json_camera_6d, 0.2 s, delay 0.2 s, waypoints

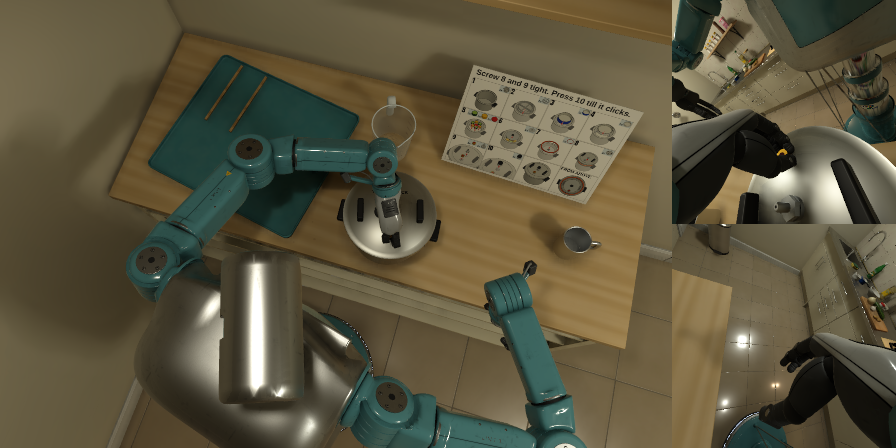R 359 217 1129, -11 5 99, 54 84 2, 66, tips 15 7 124, 21 88 125, 4 88 125. L 123 14 1260, 6 30 95, -26 -92 31, 7, tips 17 -45 123, 24 -61 124, 5 -72 125. Base. Camera 1395, -5 -30 -95
{"right": {"position": [0.359, 0.217, 1.129], "rotation": [0.834, -0.539, 0.121, 0.540, 0.841, 0.022], "gripper": 0.066, "thumb": [0.015, 0.007, 0.124], "index": [0.021, 0.088, 0.125], "middle": [0.004, 0.088, 0.125]}, "left": {"position": [0.123, 0.014, 1.260], "rotation": [-0.964, 0.264, -0.028, -0.260, -0.916, 0.305], "gripper": 0.007, "thumb": [0.017, -0.045, 0.123], "index": [0.024, -0.061, 0.124], "middle": [0.005, -0.072, 0.125]}, "base": [0.000, 0.000, 0.000]}

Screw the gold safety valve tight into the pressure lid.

{"right": {"position": [0.359, 0.217, 1.129], "rotation": [0.834, -0.539, 0.121, 0.540, 0.841, 0.023], "gripper": 0.066, "thumb": [0.014, 0.006, 0.124], "index": [0.021, 0.087, 0.125], "middle": [0.004, 0.088, 0.125]}, "left": {"position": [0.123, 0.015, 1.259], "rotation": [-0.996, 0.079, 0.032, -0.065, -0.950, 0.305], "gripper": 0.000, "thumb": [0.017, -0.073, 0.108], "index": [0.021, -0.052, 0.121], "middle": [0.005, -0.054, 0.118]}, "base": [0.000, 0.000, 0.000]}
